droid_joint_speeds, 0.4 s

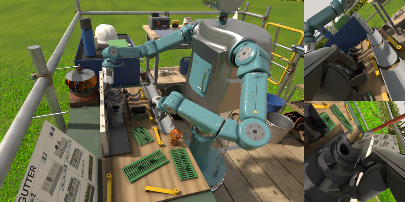R joints 67 15 -46 58 73 -69 -70, 636 -88 921, 31 -1 -95, 2 100 0, 11, tips 15 28 124, 15 63 125, 7 45 63. L joints 36 51 -45 118 83 -53 -35, 400 117 903, 6 -25 -97, -23 94 -26, 63, tips 15 -7 125, 21 -86 125, 4 -86 125. Torso joints 312. Base. Camera 616 786 1456, -22 -79 -57, -97 25 4

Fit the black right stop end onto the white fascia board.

[0.09, 0.02, 0.02, 0.07, 0.01, -0.11, 0.10, 0.83, 0.000, -0.007, 0.000, 0.000, 0.013, 0.000, 0.000, -0.003, 0.025, 0.00, 0.00, 0.00, 0.00, 0.00, 0.00, 0.00, 0.34, 0.000, 0.000, 0.000, 0.000, 0.000, 0.000, 0.000, 0.000, 0.000, 0.000, 0.000, 0.000, 0.000]
